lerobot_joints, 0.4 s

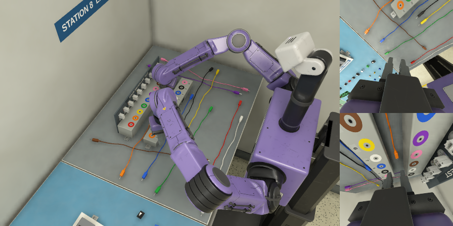R joints 122 14 40 77 -46 -99 -11, 603 -237 97, 11 -56 -82, 99 2 12, 23. L joints 152 36 47 108 -16 -97 29, 439 160 232, 0 0 -100, -77 -64 0, 21. Torso joints 701. Base. Camera 149 740 1149, 27 -59 -76, -91 -42 0
{"right_j1.pos": 122.0, "right_j2.pos": 13.8, "right_j3.pos": 40.0, "right_j4.pos": 77.3, "right_j5.pos": -45.9, "right_j6.pos": -99.3, "right_j7.pos": -11.0, "right_grip.pos": 25, "left_j1.pos": 151.6, "left_j2.pos": 35.8, "left_j3.pos": 47.4, "left_j4.pos": 107.7, "left_j5.pos": -15.8, "left_j6.pos": -96.7, "left_j7.pos": 28.7, "left_grip.pos": 23, "t1.pos": 700.6, "forward.pos": 0.0, "left.pos": 0.0, "turn_left.pos": 0.0}

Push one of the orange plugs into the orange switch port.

{"right_j1.pos": 114.1, "right_j2.pos": 13.5, "right_j3.pos": 39.7, "right_j4.pos": 74.2, "right_j5.pos": -53.8, "right_j6.pos": -92.9, "right_j7.pos": -12.5, "right_grip.pos": 25, "left_j1.pos": 151.5, "left_j2.pos": 35.7, "left_j3.pos": 47.5, "left_j4.pos": 107.5, "left_j5.pos": -15.7, "left_j6.pos": -96.9, "left_j7.pos": 28.6, "left_grip.pos": 23, "t1.pos": 699.7, "forward.pos": 0.1, "left.pos": 0.0, "turn_left.pos": 0.0}
